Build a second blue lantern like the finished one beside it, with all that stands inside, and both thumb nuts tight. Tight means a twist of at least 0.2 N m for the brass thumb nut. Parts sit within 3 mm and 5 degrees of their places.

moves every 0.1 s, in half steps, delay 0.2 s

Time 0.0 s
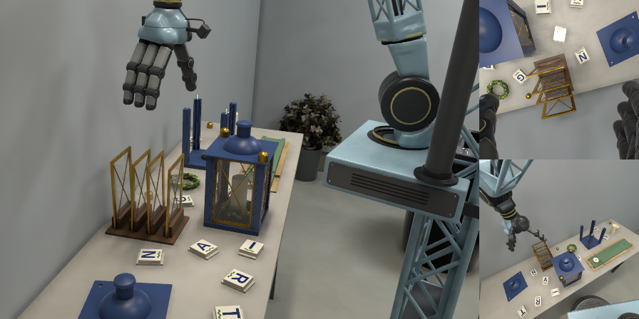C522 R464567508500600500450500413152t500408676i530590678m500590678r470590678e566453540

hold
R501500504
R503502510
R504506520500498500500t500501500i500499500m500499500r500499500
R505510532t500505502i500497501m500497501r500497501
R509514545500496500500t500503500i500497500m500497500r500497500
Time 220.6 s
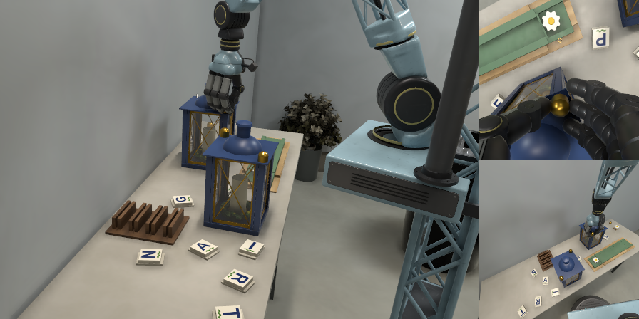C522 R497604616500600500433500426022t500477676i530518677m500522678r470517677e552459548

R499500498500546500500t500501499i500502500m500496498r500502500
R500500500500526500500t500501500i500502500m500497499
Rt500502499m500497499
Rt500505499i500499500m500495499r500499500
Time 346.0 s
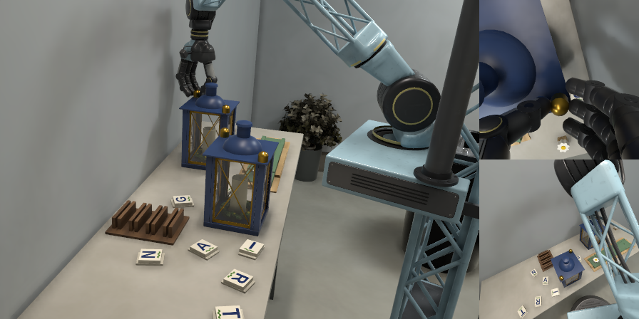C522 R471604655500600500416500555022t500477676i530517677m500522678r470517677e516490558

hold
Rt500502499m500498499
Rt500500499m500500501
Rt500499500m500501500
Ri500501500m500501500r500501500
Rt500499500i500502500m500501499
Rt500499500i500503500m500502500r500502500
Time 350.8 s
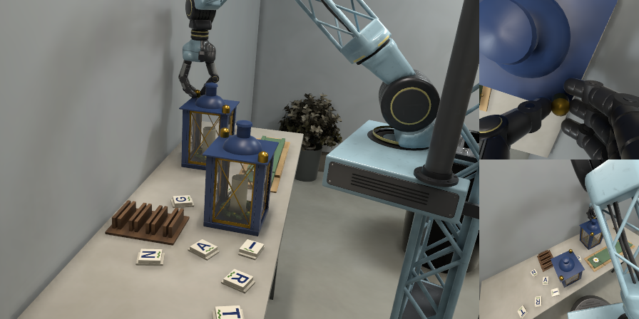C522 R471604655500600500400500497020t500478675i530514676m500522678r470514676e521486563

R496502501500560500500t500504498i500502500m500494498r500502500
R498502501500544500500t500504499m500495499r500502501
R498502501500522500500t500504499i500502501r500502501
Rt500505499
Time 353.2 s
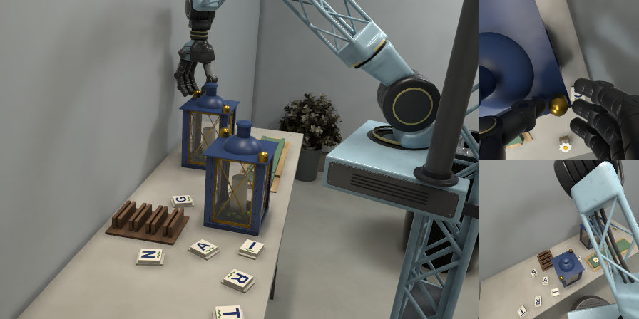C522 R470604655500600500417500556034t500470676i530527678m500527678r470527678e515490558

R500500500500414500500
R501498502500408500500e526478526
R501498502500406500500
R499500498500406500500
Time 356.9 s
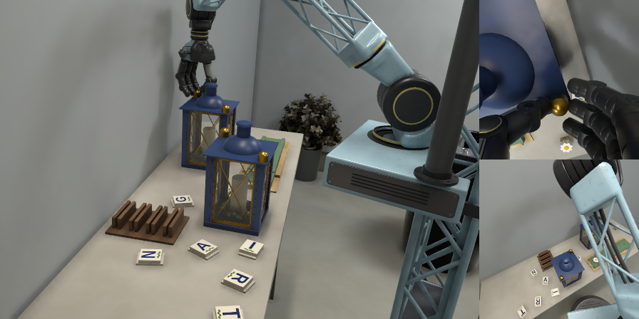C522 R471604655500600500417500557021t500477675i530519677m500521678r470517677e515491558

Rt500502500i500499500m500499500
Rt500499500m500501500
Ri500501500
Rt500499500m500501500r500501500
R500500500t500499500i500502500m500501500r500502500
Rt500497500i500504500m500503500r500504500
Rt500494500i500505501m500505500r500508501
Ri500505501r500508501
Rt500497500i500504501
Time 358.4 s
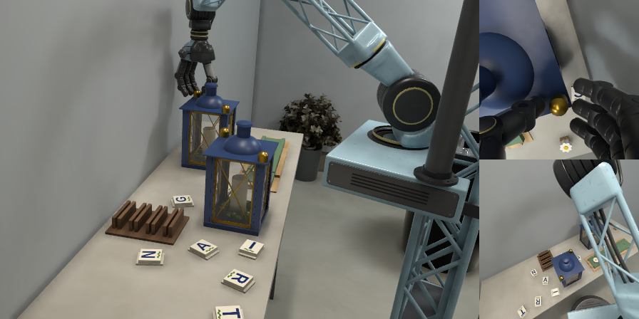C522 R470604655500600500417500556035t500470676i530527678m500528678r470527678e515491558

R501498502500428500500
R500498500500414500500e523482520
R500500500500408500500
R500500500500406500500
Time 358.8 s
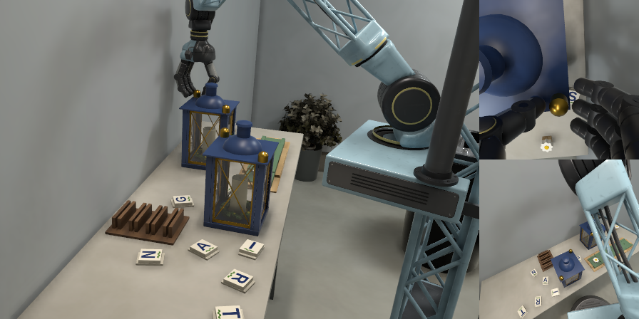C522 R470604655500600500404500527035t500470676i530527678m500528678r470527678e518488561

R502498499500406500500e528480525
R502498501500410500500
R499500498500430500500
R500498500500454500500
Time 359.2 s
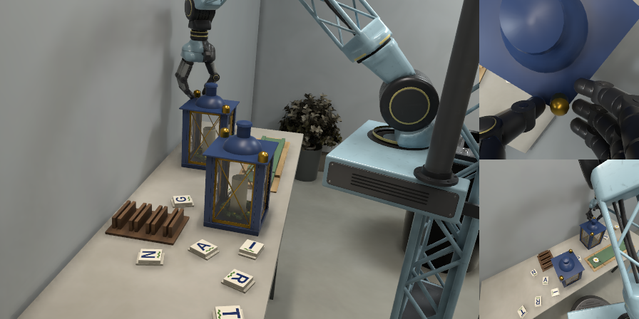C522 R471604655500600500409500458035t500470676i530527678m500528678r470528678e524484566

R500498500500476500500
hold
hold
hold
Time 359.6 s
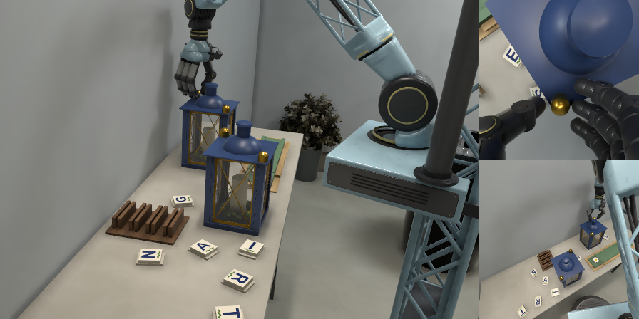C522 R470604655500600500432500427035t500470676i530527678m500528678r470528678e528482569

Rt500502500i500499500m500497500r500498500
Rt500505500i500495500m500494500r500495500
hold
Rt500505500i500495500m500495500r500495500
Rt500501500i500501500m500499500r500501500
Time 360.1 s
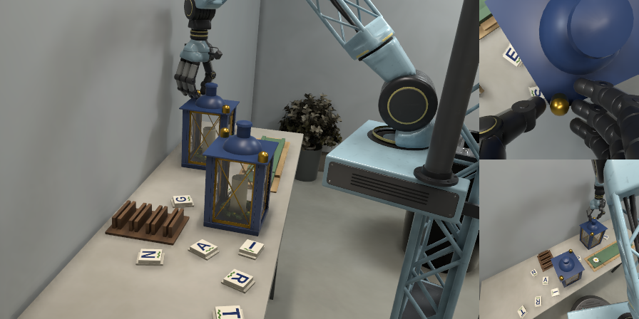C522 R470604655500600500432500427031t500471676i530526678m500525678r470526678e528482570

Rt500505498i500498499m500496498r500498499
Rt500511496i500495498m500493497r500495498
Rt500516493i500492497m500490496r500492497
R500500500500502500500t500517493i500492497m500489496r500492497
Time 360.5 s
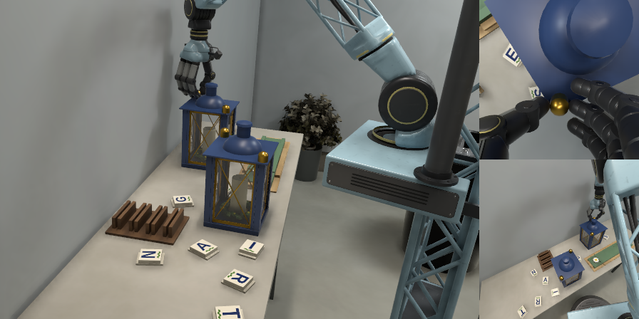C522 R470604655500600500432500427024t500476675i530523678m500522678r470523678e528482569

R500500500500514500500t500515494
R499500498500530500500t500514495i500496500m500486496r500496500e488506487
R499498498500550500500
R498498499500566500500t500512496i500499501r500499501
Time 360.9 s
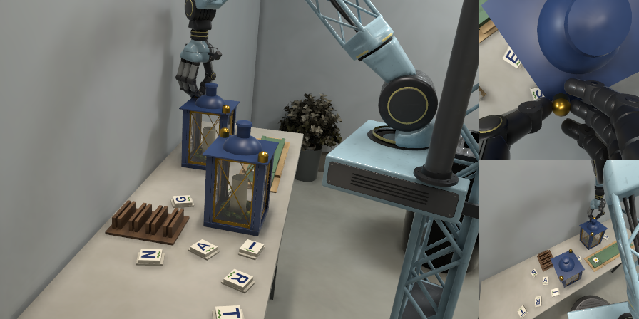C522 R471604656500600500427500432020t500480674i530514674m500524678r470514675e527482569

R498500499500576500500t500511496e476516476
R498500499500578500500t500509497i500502500m500489497r500501500
R498500499502578499500t500507498i500503501m500490498r500503501
R498500499500578500500t500506498m500491498e474520474
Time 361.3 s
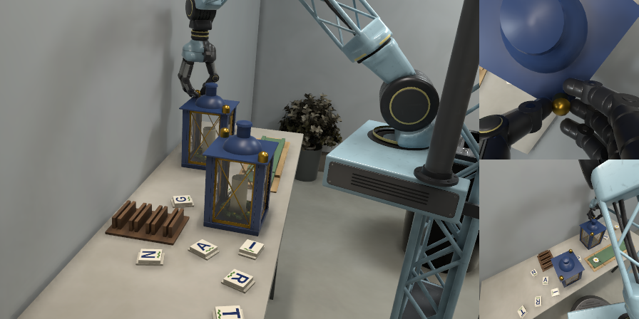C522 R471604655500600500403500475020t500479674i530513675m500523678r470513675e523484566

R498500499500576500500t500505499i500503501r500503501
R496500501499574498500t500504499m500492498r500503501
R498500501500562500500t500504499i500502501
R498502501500544500500i500502501m500494498
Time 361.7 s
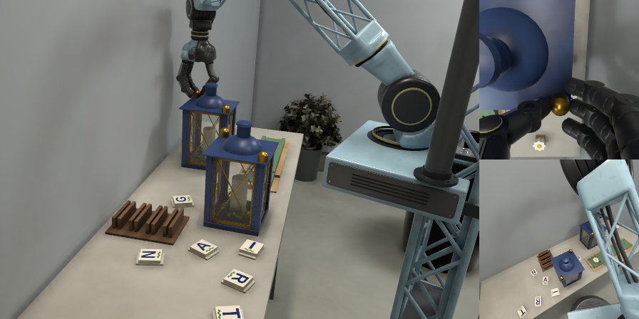C522 R471604655500600500405500531021t500478675i530516676m500522679r470516676e518488560

R498502501500522500500
R498502501500508500500t500504498r500501500
Ri500501500
hold
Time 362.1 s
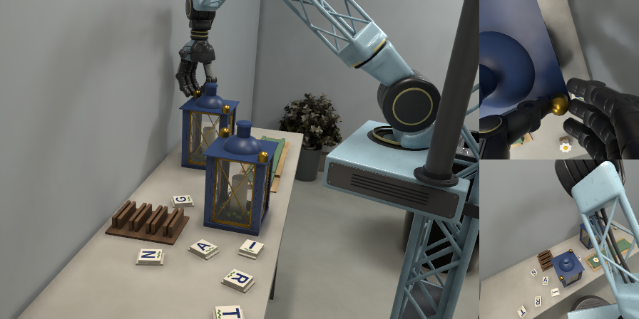C522 R471604655500600500417500556021t500477676i530518677m500521678r470517677e516490559

Rt500504499m500496499
Rt500502500m500499500
Rt500500501m500501500
Rt500499500r500501500
Ri500501500m500501500
Rt500499499i500502500m500502500r500502500
Rt500497500i500504500m500503500r500504500
Rt500494500i500507501m500505500r500507501
Rt500494500
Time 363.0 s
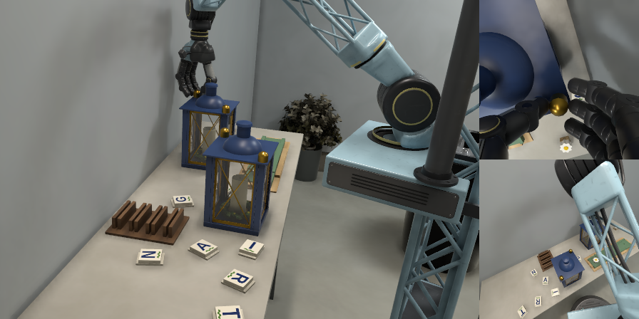C522 R470604655500600500417500556026t500474675i530520677m500523678r470519677e516490558

Rt500497500i500505501r500505501
Ri500503500
Rt500501500r500502500
hold
Rr500501500
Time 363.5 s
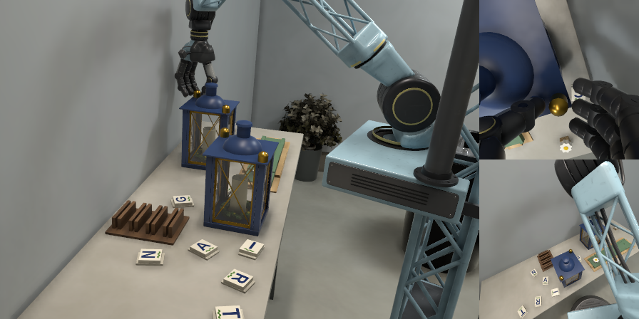C522 R470604655500600500417500556035t500469676i530527678m500527678r470526678e516491558

hold
R500498500500496500500e494502495
R500498500500476500500
R499500498500452500500
R502500499500430500500
R502500501500414500500e525480522
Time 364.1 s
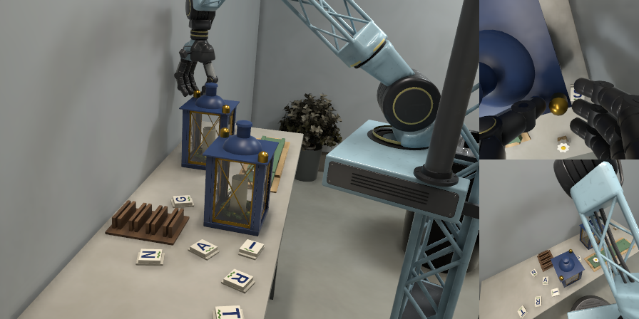C522 R470604655500600500413500550034t500470676i530527678m500528678r470527678e516490558

R501500502500406500500
R500500500500406500500
R500498500500406500500e528480523
R500498500500410500500
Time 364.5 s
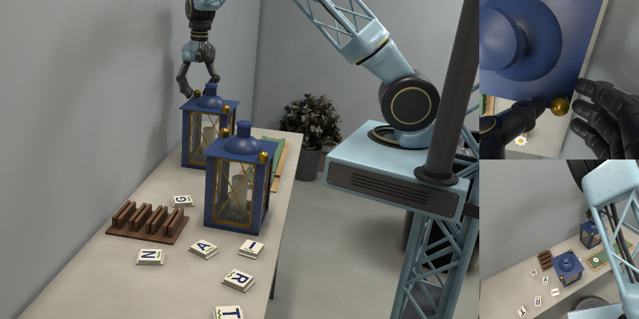C522 R470604655500600500400500492034t500470676i530527678m500528678r470527678e521486563

R500500500500430500500
R500500500500454500500
R500498500500478500500
hold
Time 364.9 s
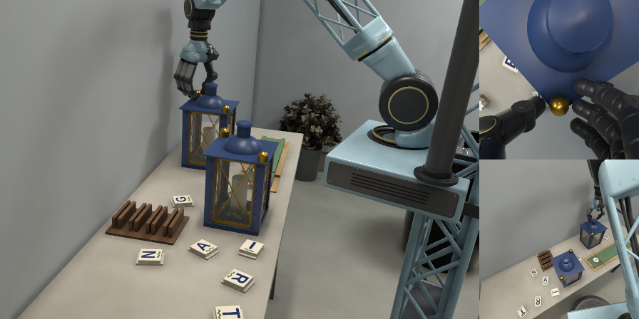C522 R470604655500600500425500434034t500470676i530527678m500528678r470527678e526482569

R500500500500500500500
hold
Rt500501500i500499500m500497499r500499500
Rt500504500i500495500m500494499r500496500
Rm500494500
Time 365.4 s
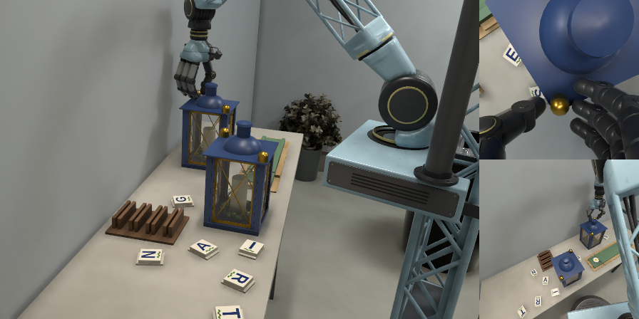C522 R470604655500600500432500427034t500470676i530527678m500528678r470527678e527482570

Rt500504500r500496500
Rt500504500i500496500m500497500r500496500
Rt500499500i500501500m500499500r500501500
Rt500505498i500498499m500496498r500498499
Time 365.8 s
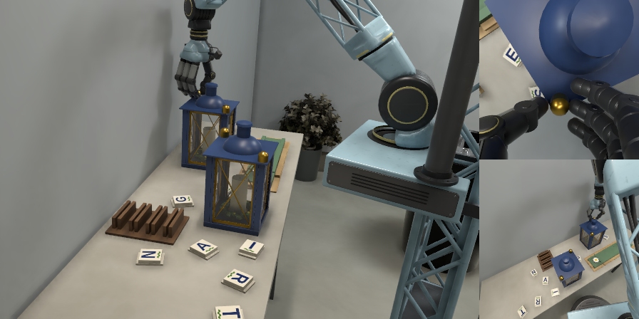C522 R470604655500600500432500427026t500474676i530523678m500523678r470523678e527482570

Rt500511496i500495498m500493497r500495498
R502500501500502500500t500518493i500491497m500489496r500491497
R502500499500514500500t500519492i500490497m500488496r500491497
R500500500500528500500t500516493i500494498e490506486
R499500498500550500500t500514495i500496500m500485496r500496500
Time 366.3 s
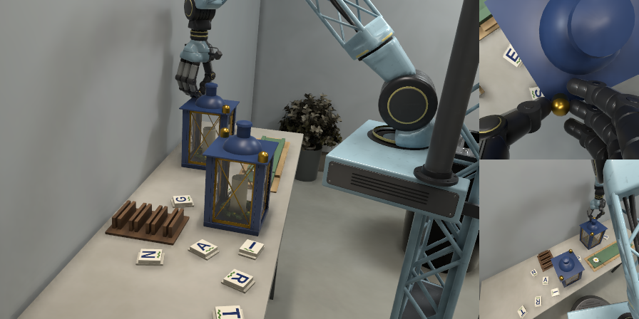C522 R471604655500600500430500428020t500479674i530516676m500523678r470517676e527482570

R499498496500568500500t500512496i500499500r500499500
R498498499500576500500t500511497i500500501m500486497r500500501e476514474
R498500499500576500500t500509497i500502501m500489497r500502501
R498500499502576499500t500507498i500503501m500490497r500503501
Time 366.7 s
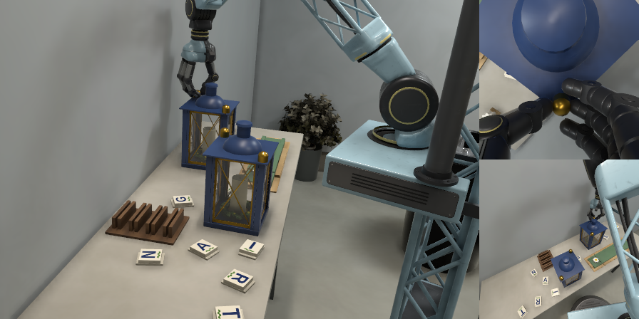C522 R471604655500600500408500462020t500480674i530512675m500523678r470512675e525483567

R498500499500578500500t500505498i500504501m500492497r500504501e474520476
R498502501500578500500t500503499i500504501m500493498r500504501
R498502501499574498500t500502499i500504501r500504501
R498500501500560500500
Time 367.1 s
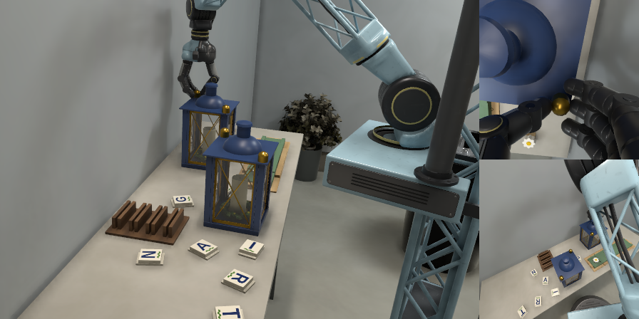C522 R471604655500600500402500519021t500479675i530515676m500522678r470515676e519487562

R498500501500542500500t500505498i500501500m500492498r500501500
R498500501500522500500t500508498i500499500r500499500e489510491
Rt500510497i500498500m500492498r500498500
hold
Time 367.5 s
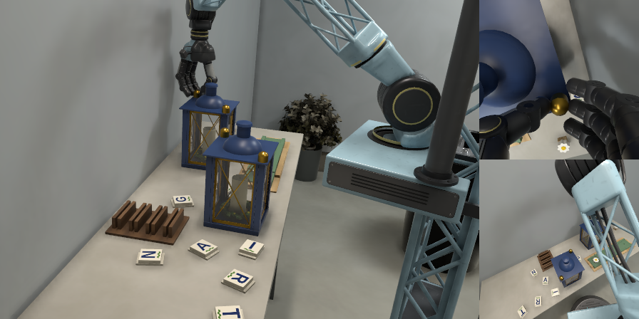C522 R471604655500600500416500555021t500477675i530518677m500521678r470518677e516490559

Ri500498500r500498500
Rt500507498i500499500m500494498r500499500
Rt500502499i500501500m500498499r500501500
Rt500499500m500501500
Ri500502500r500502500
Rt500499500i500502500m500501500r500502500
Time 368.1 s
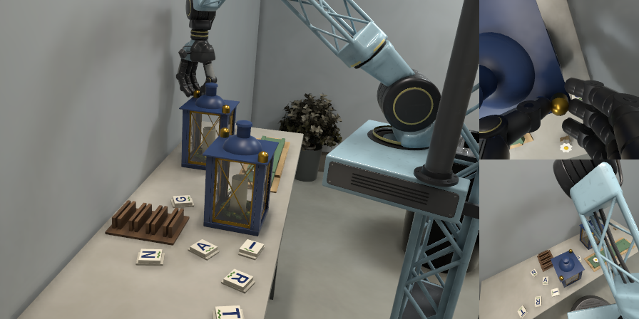C522 R471604655500600500417500556022t500477675i530516677m500522678r470516677e515491558

Rt500499500i500502500m500501500r500502500
Rt500497500i500504500m500503500r500504500
Rt500495500i500508501m500505500r500507501
Rt500494500i500508501r500507501
Rt500496500r500506501
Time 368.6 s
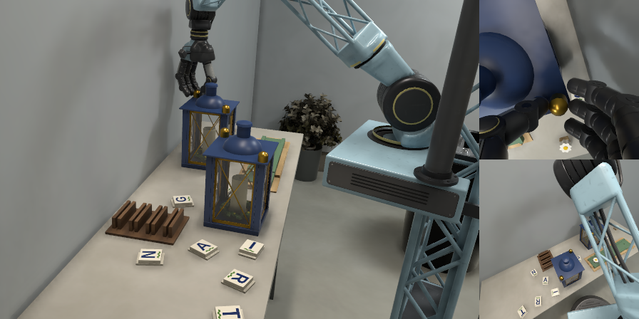C522 R470604655500600500417500556027t500474676i530519677m500524678r470520677e515491558

R502500499t500499501i500504501
Rt500501500
Rt500501500
hold
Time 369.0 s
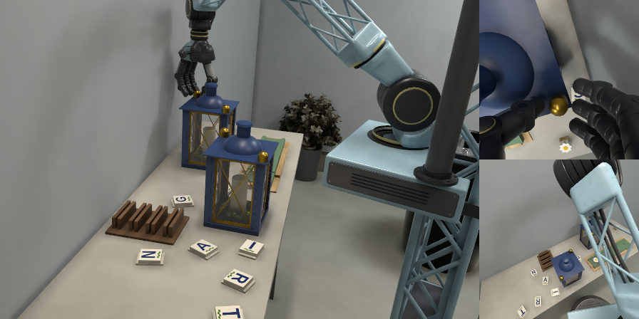C522 R471604655500600500417500556035t500469676i530526678m500527679r470526678e515491558

Rr500501501
R500500500500496500500
R500500500500478500500r500501500
R500500500500454500500
R501498502500430500500
R500498500500414500500e525480520
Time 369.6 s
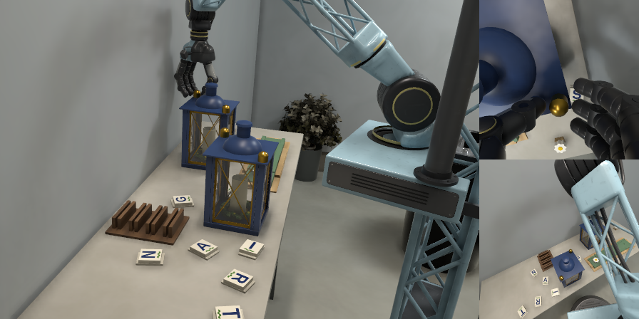C522 R470604655500600500411500546034t500470676i530527678m500527679r470527678e516490558

R500500500500406500500
R500500500500406500500
R502498499500406500500e528480523
R502498499500410500500
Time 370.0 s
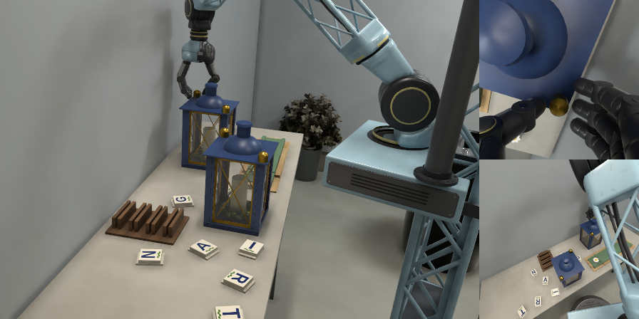C522 R470604655500600500401500483034t500470676i530527678m500527679r470528678e521486563

R499500498500430500500
R501498502500454500500
R501498502500478500500
hold
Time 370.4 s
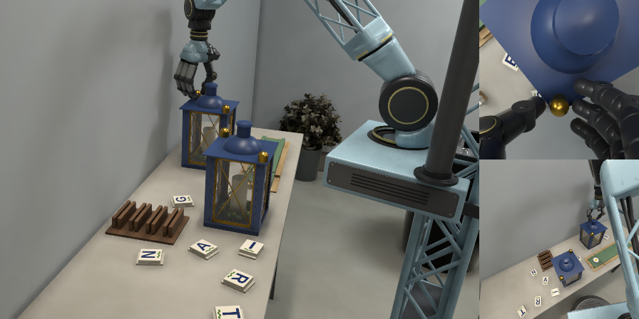C522 R470604655500600500427500431034t500470676i530527678m500527679r470528678e526482568

R499500498500500500500
R500500500
Rt500502500i500498500m500497499r500499500
Rt500505500i500495500m500494499r500496500
Rm500494500
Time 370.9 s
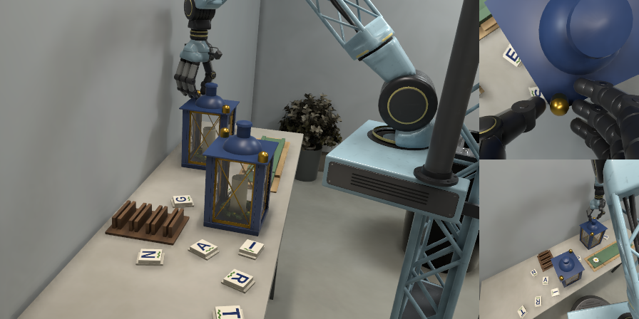C522 R470604655500600500432500427034t500470676i530527678m500527679r470528678e527482569

Rt500505500i500495500r500496500
Rt500504500i500496500m500500501r500496500
Rt500502499i500499499m500499499r500499500
Rt500508497i500496498m500495498r500497499
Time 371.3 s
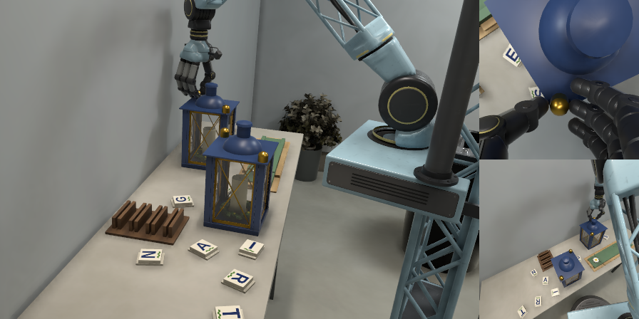C522 R470604655500600500432500427025t500475676i530523678m500523678r470524678e527482569

Rt500514495i500494498m500491497r500494498
R500500500500502500500t500515495i500493498m500490497
R500500500500512500500t500514495i500494499m500489497r500494499
R499500498500528500500m500488497r500496499e488506487
R499500498500550500500t500510497m500489498r500498500
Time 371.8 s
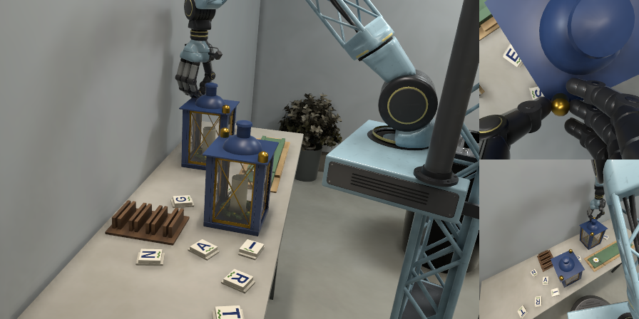C522 R471604655500600500431500428021t500479675i530516676m500523678r470518676e527482570

R499500498500568500500t500507498i500501501m500491498r500501501
R499500498500576500500t500505498i500502501m500492498r500503501e476516476
R498502499500578500500t500503499i500503501m500493498r500503501
R498502499500576500500t500502499i500504501m500494498r500504501
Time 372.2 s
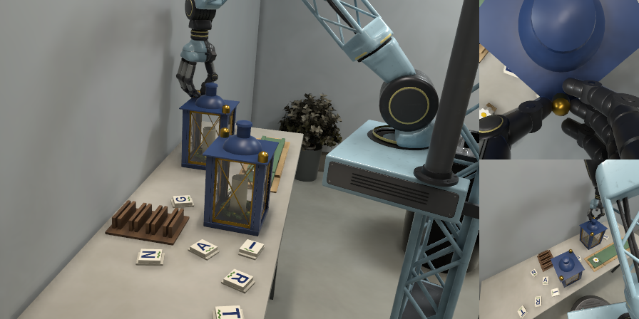C522 R471604655500600500411500455021t500479675i530513676m500523679r470515676e525483567

R498500501500576500500t500502500m500495499e474518476
R500502500500576500500m500495499
R498502501501574498500t500504499m500494498
R500500500499560498500
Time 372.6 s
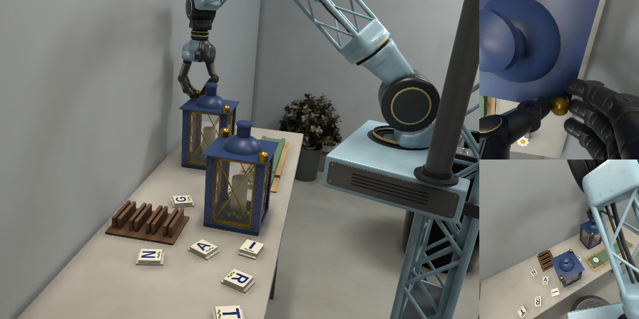C522 R471604655500600500401500511022t500477675i530516677m500523678r470519677e519487562

R500500500500542500500m500495499
R500500500500522500500
R500500500500508500500
hold
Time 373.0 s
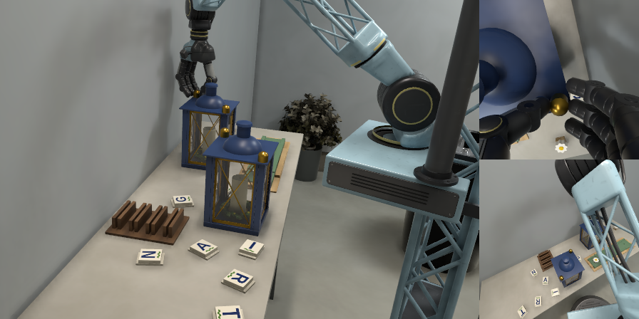C522 R471604655500600500415500553022t500477676i530517677m500522678r470520677e516490558

hold
Rt500503499m500496499
Rt500501500m500499500
Rt500499500m500501500
Ri500501500r500501500
Rt500499500i500502500m500501500r500502500
Rt500499500m500501500
Rt500497500i500504500m500503500r500504500
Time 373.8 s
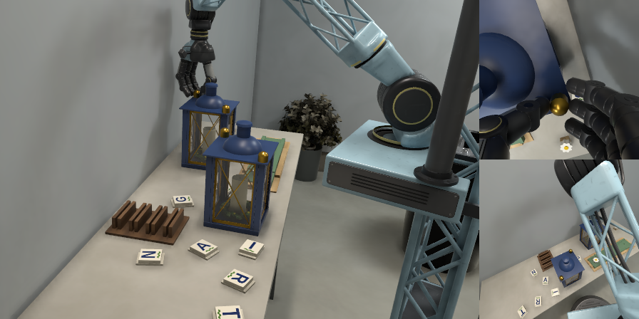C522 R471604655500600500417500556025t500475676i530518677m500523679r470520677e515490558

Rt500494499i500507500m500505499r500506500
Rt500495500i500508501
Rt500497500
Rm500501500r500502501
hold
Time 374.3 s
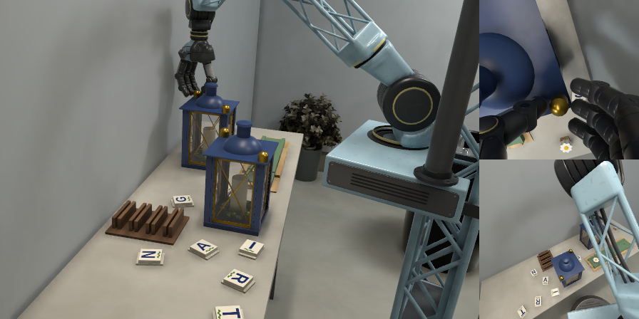C522 R471604655500600500417500556033t500471676i530524677m500527678r470525677e515490558

hold
R500500500500476500500e502498501
R500500500500450500500
R501500502500428500500
R501500502500414500500e525478522
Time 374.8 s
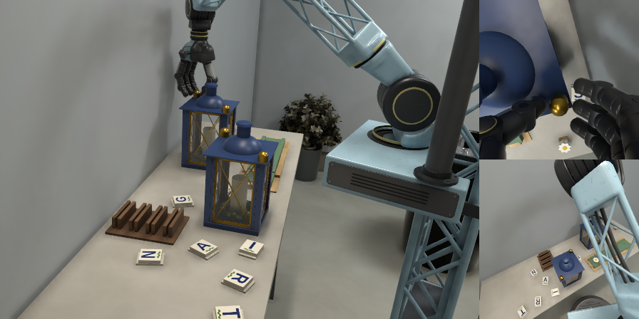C522 R470604655500600500414500550035t500470676i530527678m500528678r470528678e516490558

R502500499500408500500
R499500498500406500500
R500498500500406500500e528482525
R501498502500410500500
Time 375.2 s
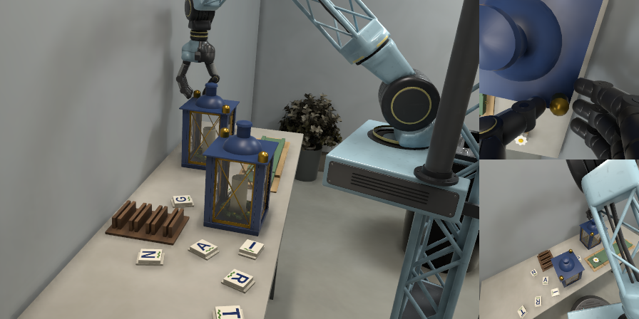C522 R470604655500600500400500492035t500470676i530527678m500528678r470528678e521486563

R500500500500430500500
R500498500500454500500e512492511
R500498500500478500500
hold
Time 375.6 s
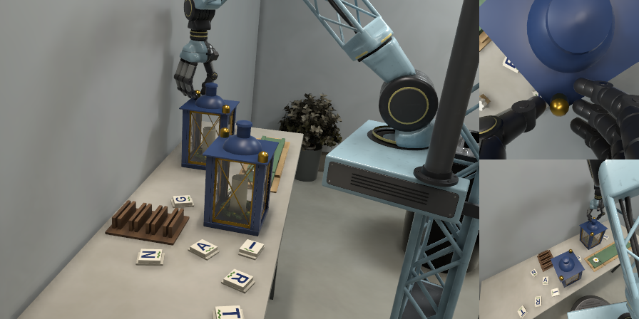C522 R470604655501600500425501434035t500470676i530527678m500528678r470528678e526482569

hold
R500500500500500500500
R500500500t500502500i500498500m500498500r500498500
Rt500505500i500495500m500495500r500494500
Rt500505500
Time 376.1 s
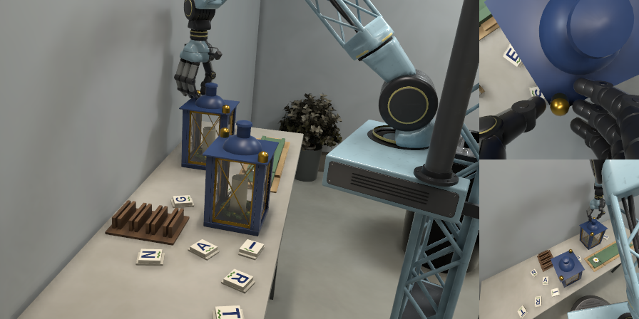C522 R470604655501600500432501427035t500470676i530527678m500528678r470528678e527482569

Rt500505500i500495500m500495500r500494500
Rt500501500i500499500m500499500r500499500
Rt500506498i500497499m500497499r500496499
R502500499500502500500t500511496i500495498m500494498r500495498
R502500499500514500500t500513496i500494498m500493498r500493498
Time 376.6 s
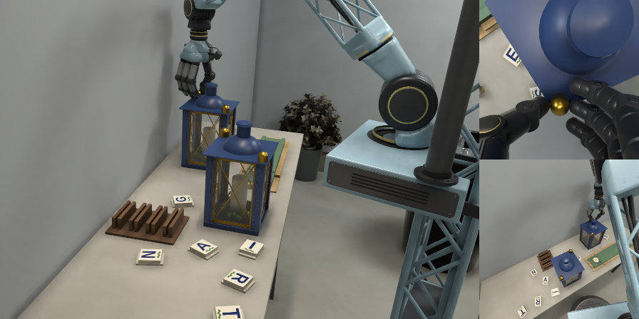C522 R470604655501600500432501427025t500475676i530522678m500523678r470521678e527482569

R500500500501528502500i500494499m500492498
R499500498500550500500
R499500498500568500500t500508497i500498500m500491498e477516480
R498500499500576500500t500506498m500493498
